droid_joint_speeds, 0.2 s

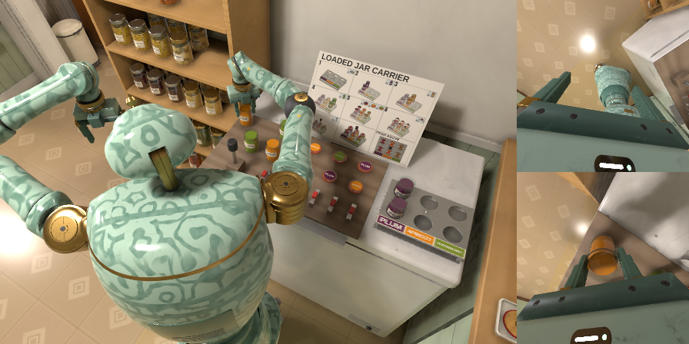R joints 98 24 -89 60 -127 108 -6, 633 -199 75, 0 -1 -100, 13 -99 1, 52. L joints 128 51 -93 115 157 -123 109, 420 218 248, 0 0 -100, 0 -100 0, 110. Torso joints 270. Base. Camera -327 -144 968, 60 -5 -80, -15 -99 -4

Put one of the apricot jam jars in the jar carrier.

[0.00, 0.00, 0.00, 0.00, 0.01, 0.00, -0.01, 0.66, 0.00, 0.00, 0.00, 0.00, 0.00, 0.00, 0.00, 0.00, 0.000, 0.000, 0.000, 0.00]
